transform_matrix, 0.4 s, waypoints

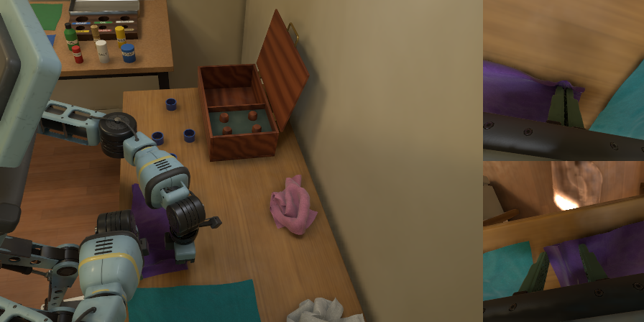R 409 -140 20, 8 3 -100, -2 100 3, 48. L 523 -131 14, -10 -1 -99, 1 -100 0, 2. Base. Camera 522 -625 959, 18 64 -74, 98 -20 7
right matrix: -0.996 -0.024 0.080 0.409 -0.022 0.999 0.031 -0.140 -0.081 0.029 -0.996 0.020; gripper: 0.048
left matrix: 0.995 0.014 -0.101 0.523 0.014 -1.000 -0.006 -0.131 -0.101 0.004 -0.995 0.014; gripper: 0.002
base: 0.000 0.000 0.000

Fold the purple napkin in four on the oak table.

right matrix: -0.996 -0.024 0.083 0.411 -0.022 0.999 0.026 -0.147 -0.083 0.024 -0.996 0.014
left matrix: 0.994 0.021 -0.105 0.522 0.021 -1.000 -0.002 -0.131 -0.105 0.000 -0.994 0.012; gripper: 0.004
